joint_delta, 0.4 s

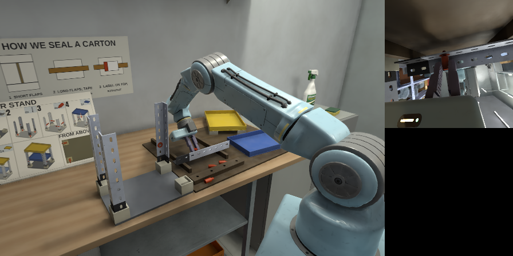R joints 16 67 -15 63 -131 -116 30, 544 -213 57, -63 25 -73, -38 -92 1, 12. Torso joints 578. Base. Camera 90 480 480, 52 -77 -38, -83 -56 -1

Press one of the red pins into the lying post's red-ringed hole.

R495508494513487537482488 T499 B500500500
